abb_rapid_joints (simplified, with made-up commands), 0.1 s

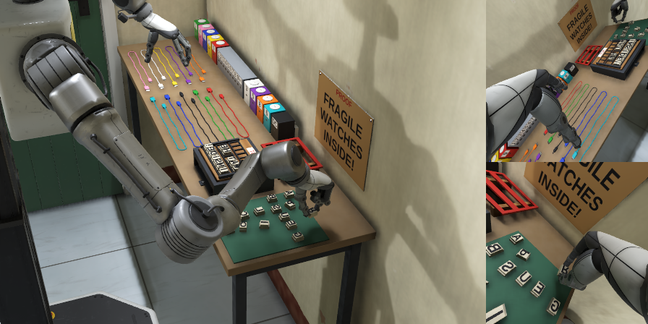R joints 27 50 -50 105 25 -54 47, 637 -266 60, 3 0 -100, 97 23 3, 8, tips 16 33 134, 16 67 136, 7 47 71, -11 44 62. L joints 12 105 -32 127 -102 28 -161, 424 359 238, 0 0 -100, -91 42 0, 104, tips 9 10 133, 25 -112 135, 6 -113 135, -11 -113 131. Torso joints 820. Base. Camera 37 -1388 1048, 29 78 -56, 94 -34 0
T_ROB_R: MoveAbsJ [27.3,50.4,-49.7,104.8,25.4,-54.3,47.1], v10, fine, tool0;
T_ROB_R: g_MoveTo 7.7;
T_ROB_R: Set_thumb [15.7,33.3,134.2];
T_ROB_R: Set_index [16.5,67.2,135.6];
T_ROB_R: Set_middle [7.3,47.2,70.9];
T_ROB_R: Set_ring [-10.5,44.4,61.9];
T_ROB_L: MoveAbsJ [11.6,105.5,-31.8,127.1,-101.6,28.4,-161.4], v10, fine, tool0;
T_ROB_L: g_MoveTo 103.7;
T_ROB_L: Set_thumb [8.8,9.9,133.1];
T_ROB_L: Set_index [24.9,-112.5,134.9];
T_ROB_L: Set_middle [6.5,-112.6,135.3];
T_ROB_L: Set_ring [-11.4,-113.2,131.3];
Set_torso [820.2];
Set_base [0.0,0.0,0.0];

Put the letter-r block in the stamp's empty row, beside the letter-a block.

T_ROB_R: MoveAbsJ [36.0,56.8,-58.5,106.4,46.4,-42.4,22.8], v400, fine, tool0;
T_ROB_R: g_MoveTo 0.0;
T_ROB_R: Set_thumb [15.6,41.9,132.1];
T_ROB_R: Set_index [17.5,58.2,132.6];
T_ROB_R: Set_middle [7.3,48.2,67.9];
T_ROB_R: Set_ring [-11.5,45.4,60.9];
T_ROB_L: MoveAbsJ [11.6,105.4,-31.8,127.0,-101.5,28.4,-161.5], v10, fine, tool0;
Set_base [0.1,0.3,0.0];
